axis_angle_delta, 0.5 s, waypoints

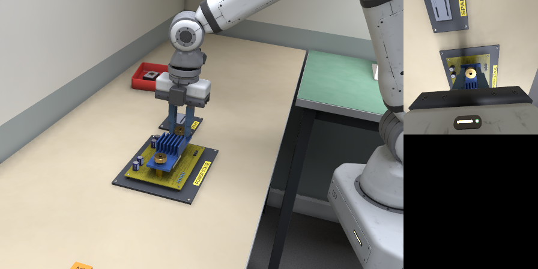R 566 -56 65, -1 0 -100, -94 35 1, 24. Base. Camera 620 831 540, -10 -87 -48, -99 6 9

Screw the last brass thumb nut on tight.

position: 0.0 0.0 0.0; rotation: 0.00 0.00 -1.00 61.9; gripper: 0.0
base: 0.0 0.0 0.0
